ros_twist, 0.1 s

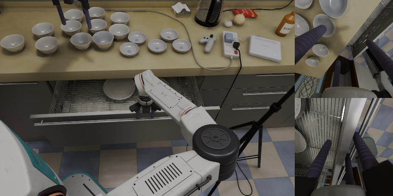R 577 -22 187, 0 0 -100, 26 -97 0, 65. L 598 386 512, 0 0 -100, 0 -100 0, 116. Camera 171 -338 1022, 48 36 -80, 65 -76 4

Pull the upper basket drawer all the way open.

right_twist: {linear: {x: -0.157, y: -0.156, z: 0.000}, angular: {x: 0.00, y: 0.00, z: 0.00}}
right_gripper: {position: 0.055}
left_twist: {linear: {x: -0.004, y: -0.003, z: 0.007}, angular: {x: 0.00, y: 0.00, z: 0.00}}
left_gripper: {position: 0.116}
